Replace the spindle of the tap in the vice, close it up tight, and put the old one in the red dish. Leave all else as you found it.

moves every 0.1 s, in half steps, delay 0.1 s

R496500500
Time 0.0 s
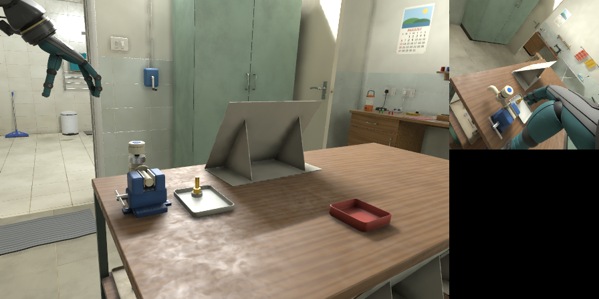C513 R418513417500600500574500568080t513490603i520589604m505590605e326475373

hold
Ri501500500
Rm501500500
Ri502500500m502500500
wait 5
R498492500
R498478500e504482502
R498460500e504464502
R496448500e504450502
R496446500e504446500
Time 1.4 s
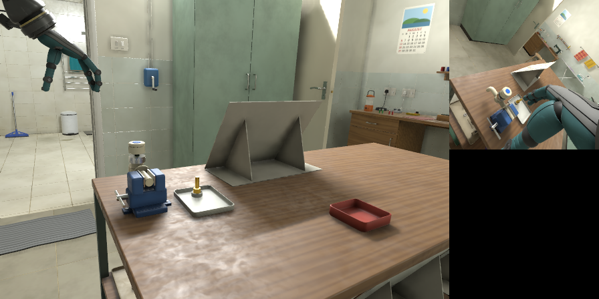C513 R418506417500600500574500568080t513490603i520589604m505590605e327471373

R496456500e502448500
hold
R498488500
hold
hold
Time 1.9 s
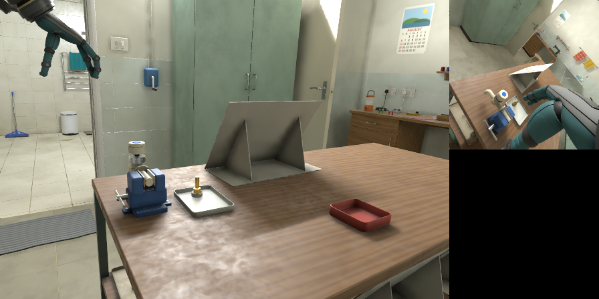C513 R419502417500600500574500568080t513490603i520589604m505590605e326464373

hold
hold
B501499500
B505493500
B512482500
B520470500
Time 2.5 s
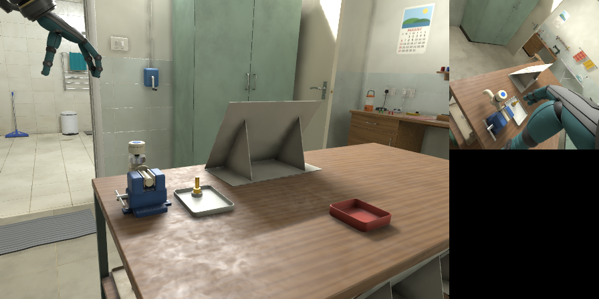C513 R422502416500600500574500568080t513490603i520589604m505590605e330464372

B527460500
B531454500
B534450500
B534450500
B531453500
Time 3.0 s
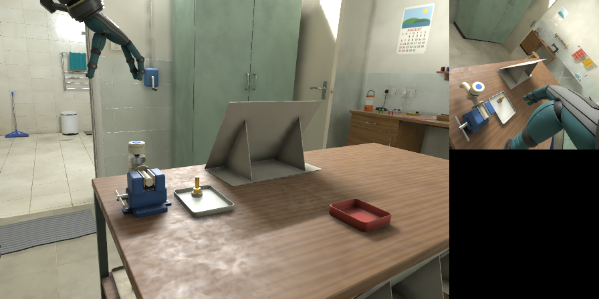C513 R451502409500600500574500568080t513490603i520589604m505590605e359464365

B526460500
B521469500
B513480501
B505491501
hold
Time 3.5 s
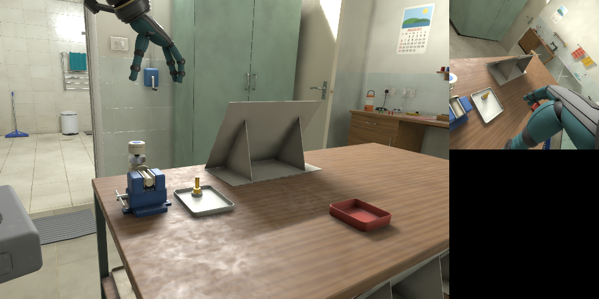C513 R467502405500600500573500568080t513490603i520589604m505590605e376464361

hold
R502500498
hold
hold
R500500498i500499500
R496506506500502500500t500506501i500492501m500494500
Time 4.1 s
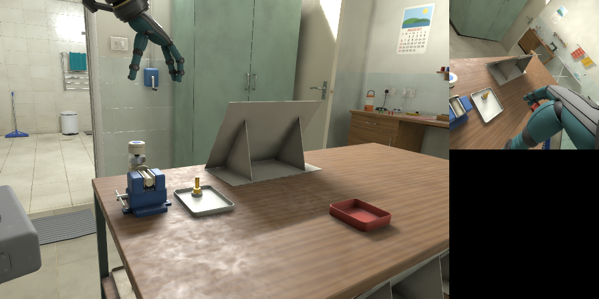C513 R467502406500600500574500568080t513490603i520589604m505590605e376464361

R487514520500504500500t500511501m500488500
R475528541500510500500t500508501i500493501
R462540563500514500500t500505500i500495500m500495500
R454552581500518500500t500503500i500497500
R448558591500520500500t500513501i500493501m500495500
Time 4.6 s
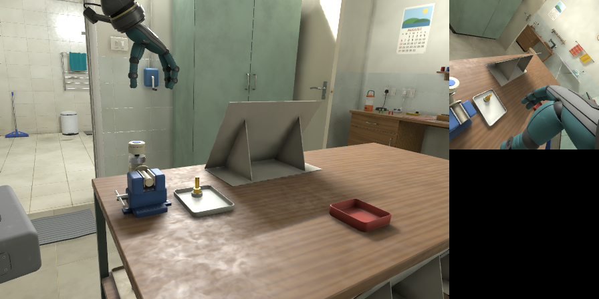C513 R462508415500600499578501562066t513500605i520578605m505579605e373465361

R445562597502522500500t500503500i500499500m500498500
R443562599502522500500t500499500i500501500m500499500
R443562599502522500500m500502500
R443562599502522500500
R446560595502522498500
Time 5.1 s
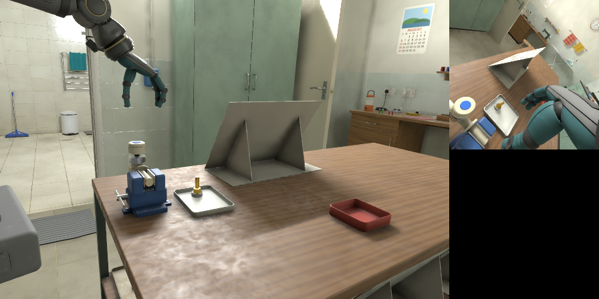C513 R450522438500600499588501548063t513502605i520578606m505578605e374464366

R450556587502520498500
R460542569502516500500
R471530549502512500500
hold
R492506510
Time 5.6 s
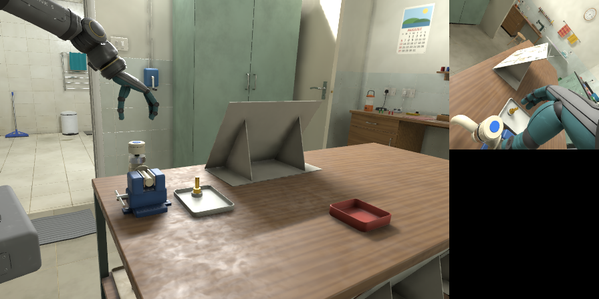C513 R443530450500600500592500540063t513502605i520578606m505578605e380464371

R498500502
hold
hold
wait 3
R500498492
hold
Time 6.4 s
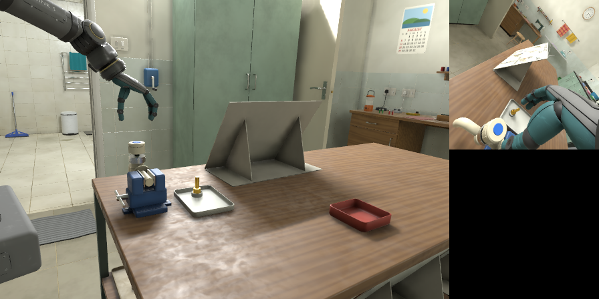C513 R443530450500600500592500540063t513502605i520578606m505578605e381464371

hold
hold
hold
R500508496
R498518496
R498540498
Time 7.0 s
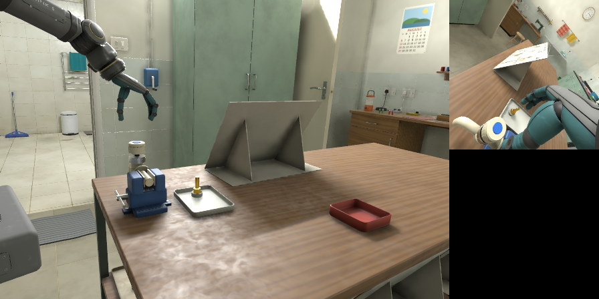C513 R443530450500600500592500539063t513502605i520578606m505578605e381464371

R498558498
R498572498
R498574498
R498568498
R498560496
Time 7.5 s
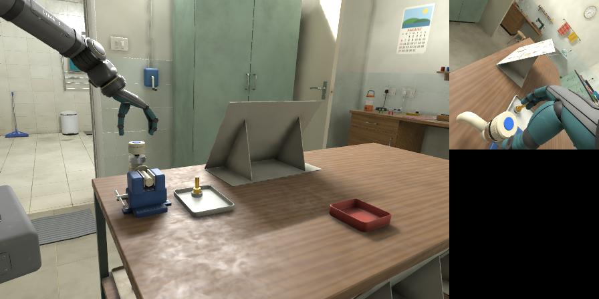C513 R443543450500600500592500539063t513502605i520578606m505578605e387464373

R500544496
R500530496
hold
R500506496
hold
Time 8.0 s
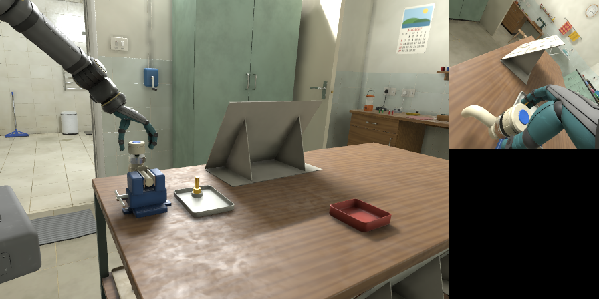C513 R443550450500600500592500539063t513502605i520578606m505578605e392464374

hold
hold
Rt500503500i500497500m500495500
hold
Rt500503500i500497500m500495500
Rt500503500i500497500m500495500
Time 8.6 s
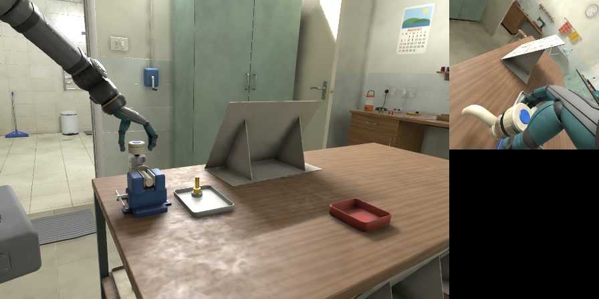C513 R443550450500600500592500539057t513504605i520575606m505573605e392464374

Rt500503500i500497500m500495500
Rt500503500i500497500m500495500
Rt500503500i500496500m500495500
Rt500503500m500495500
Rt500503500i500496500m500495500
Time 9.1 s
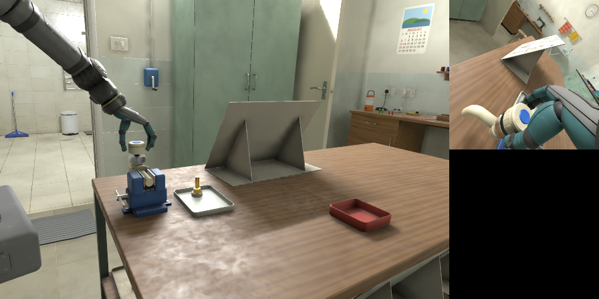C513 R443550450500600500592500540046t513508605i520570606m505565605e392464374

Rt500503500i500496500m500495500
Rt500504500i500496500m500499500
Rt500504500i500495500
Rt500504500i500495500
Rt500499500i500494500
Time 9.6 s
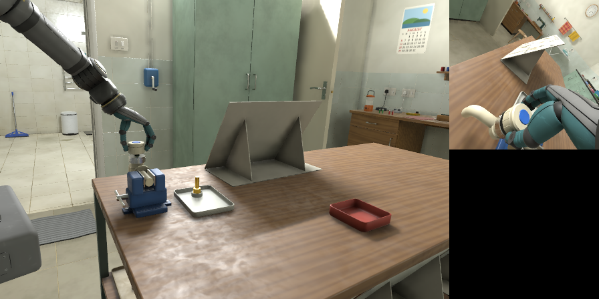C513 R443550450500600500592500540040t513512605i520565606m505564606e392464374

Rt500504499i500498499m500497499
Rt501511498i500495499m500494498
Rt501513498m500493498
Ri499494499
R500494498t501512499i499493499m500493499
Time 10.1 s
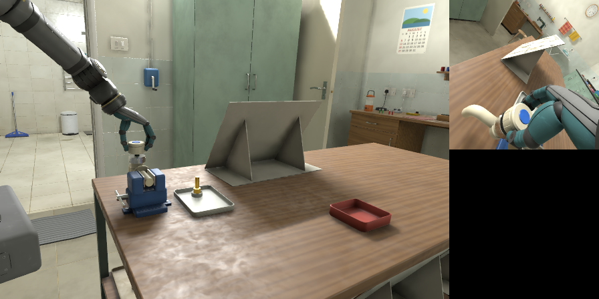C513 R443550450500600500592500540038t513513604i520564605m505563605e392464374

R500488498500502500500
R500476498500504500500t501513498
R498462496500508500500
R506446504502514500500t501514498i499493499m500493498
R517434520502524500500
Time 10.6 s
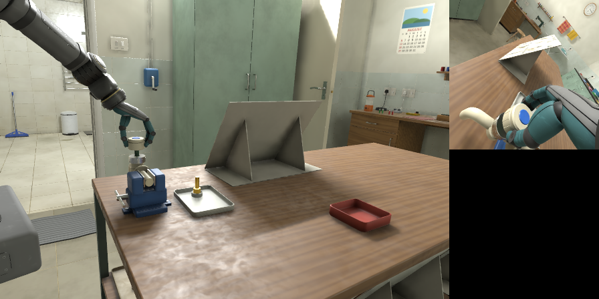C513 R443545450500600500593500536037t513513605i520564605m505563605e389464374

R535446545500530500500
R554476571500532500500t501515498i499492499e631534549
R570510590500532500500m500492498
R579532600502532500500t501517497i499491499
R577548600502532498500
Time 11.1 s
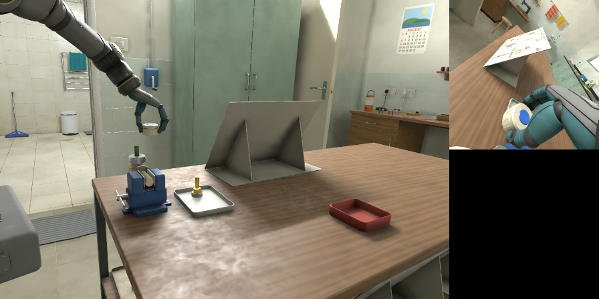C513 R454541464499600500599501515037t513513605i520563606m505562605e411471383

R572564594500534498500
R560582578500534498500
R545600557500534498500
R529610537502532498500
R514616518502528498500e514578560
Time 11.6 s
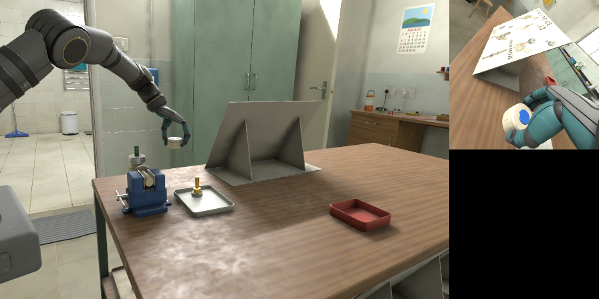C513 R466558479499600500600501491037t513513605i520563606m505562605e422491404

R506616506502526498500e511572548
R500614500500524498500e509570542
R500598498500520498500
R500572498
R500546498
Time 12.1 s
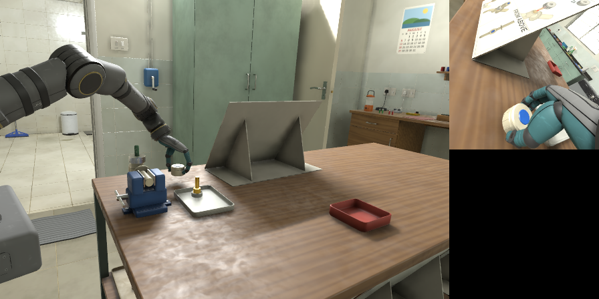C513 R466579481500600500597500476037t513513605i520563606m505562605e424503412

R500526498
R498514498
hold
hold
hold
Rt500509499i499496499m500496499
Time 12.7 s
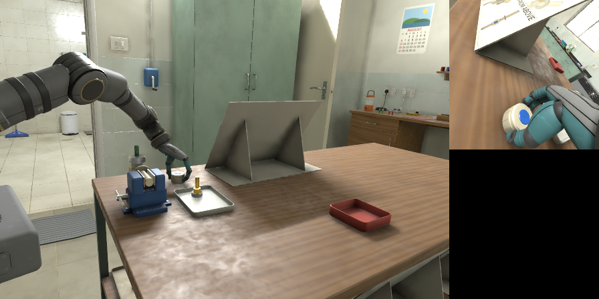C513 R466583481500600500597500475041t513511605i520565606m505564605e424505413

Rt500499500i500499500m500499500
Ri500501500m500501500
Rt500499500i500502500m500502500
Rt500499500i500503500m500503500
Rt500498500i500503500m500503500
Rt500492500i500508500m500509500
Rt500492500i500509500m500510500
hold
Rt500498500
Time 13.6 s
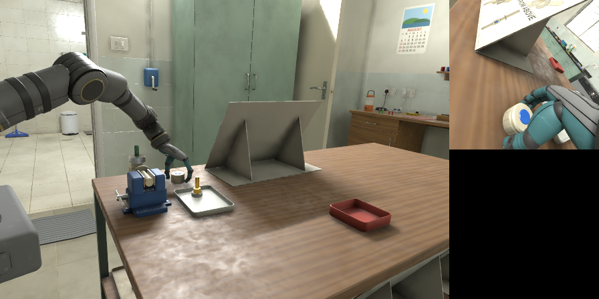C513 R466583481500600500597500475059t513503605i520575606m505575606e424505413

R500490496502504500500
R500478496502510500500
R500452496500522500500
R500422496500538500500
R494394490500554500500
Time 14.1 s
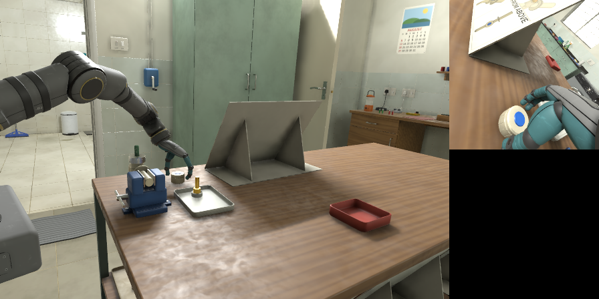C513 R467577481500600500594500465060t513503605i520575606m505575606e423505414

R485378478500566500500
R467376457500574500500
R452386435500578500500
R438402414500578500500e495446470
R429418400498574502500
